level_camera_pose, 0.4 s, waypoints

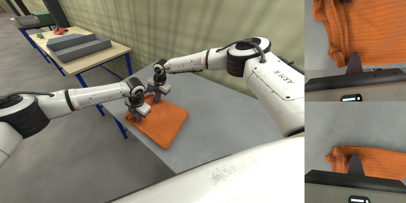R 33 515 453, -4 100 3, 80 5 -60, 0. L -77 517 311, -4 100 4, 80 6 -60, 0. Base. Head -17 49. Camera 1339, 0 75 66, 100 0 0
R508629363496600503580505440000 L481629328496600504580506440000 B500500500 E500500

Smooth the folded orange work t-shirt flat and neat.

R508630363 L481631328
